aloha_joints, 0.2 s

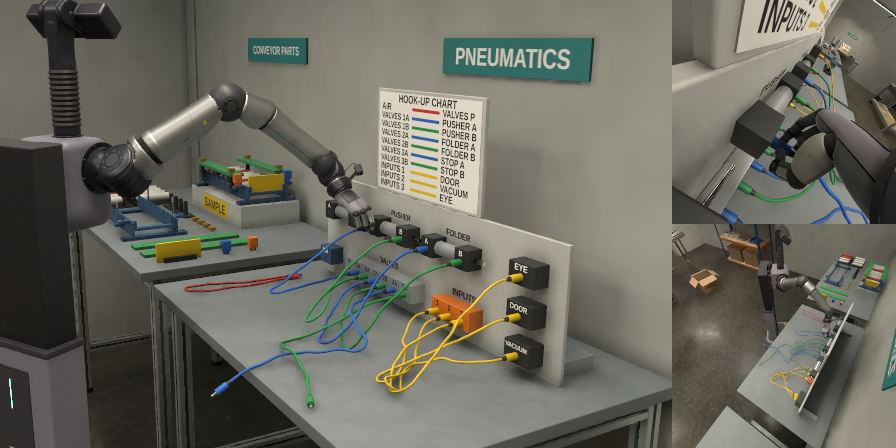R joints 141 36 -22 79 111 48 -46, 439 -591 1034, 29 -19 -94, -54 -84 0, 1, tips 13 29 90, 15 49 92, 6 38 53, -8 36 47. Torso joints 825. Base. Camera -1213 -1454 1488, 84 49 -23, 50 -86 1
[2.464, 0.633, -0.386, 1.372, 1.939, 0.842, -0.796, 0.02, 0.013, 0.029, 0.090, 0.015, 0.049, 0.092, 0.006, 0.038, 0.053, -0.008, 0.036, 0.047, 0.825, 0.000, 0.000, 0.000]

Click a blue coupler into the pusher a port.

[2.431, 0.634, -0.350, 1.325, 1.953, 0.858, -0.816, 0.00, 0.018, 0.052, 0.074, 0.020, 0.025, 0.073, 0.006, 0.037, 0.054, -0.008, 0.035, 0.048, 0.825, 0.000, 0.000, 0.000]
